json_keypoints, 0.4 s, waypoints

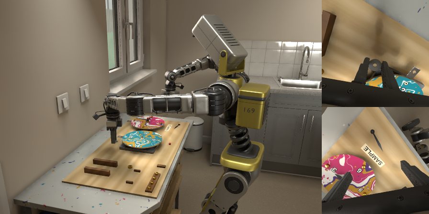R 458 -242 140, 0 0 -100, -96 28 0, 110. L 566 194 77, 0 0 -100, 48 -88 0, 27. Base. Camera -228 1180 651, 45 -84 -30, -88 -47 1
{"right": {"points": [458.2, -242.3, 259.9, 520.2, -260.7, 139.7, 395.5, -223.7, 140.1]}, "left": {"points": [565.3, 193.6, 197.0, 577.0, 173.0, 77.0, 554.5, 214.5, 77.0]}, "base": [0.0, 0.0, 0.000]}

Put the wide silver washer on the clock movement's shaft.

{"right": {"points": [458.2, -242.4, 259.9, 520.2, -260.8, 139.7, 395.6, -223.8, 140.1]}, "left": {"points": [498.9, 83.8, 224.7, 509.6, 64.3, 104.7, 488.3, 103.6, 104.7]}, "base": [0.0, -0.1, 0.000]}
